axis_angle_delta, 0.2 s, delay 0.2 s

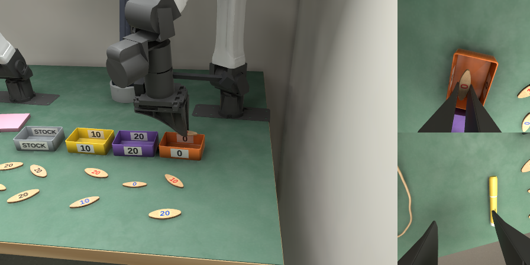R 396 -296 119, -1 6 -100, 3 100 6, 75. L 251 218 54, -11 0 -99, 99 0 -11, 14. Camera 888 367 440, -84 -16 -52, -17 98 -1

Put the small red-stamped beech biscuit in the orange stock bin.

left position: -0.4 0.2 -0.3; rotation: 0.52 0.75 0.40 0.2; gripper: 1.2
